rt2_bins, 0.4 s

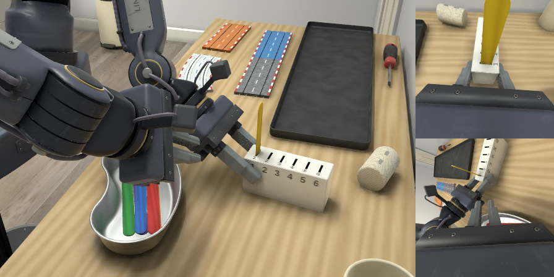R 509 -169 131, 31 72 -62, 27 -69 -67, 12. L 585 -57 41, 82 -12 -56, -14 -99 0, 44. Camera 687 -674 494, -24 80 -54, 96 29 0

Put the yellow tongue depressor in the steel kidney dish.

0 142 138 135 119 87 170 226 128 128 128 128 128 128 177
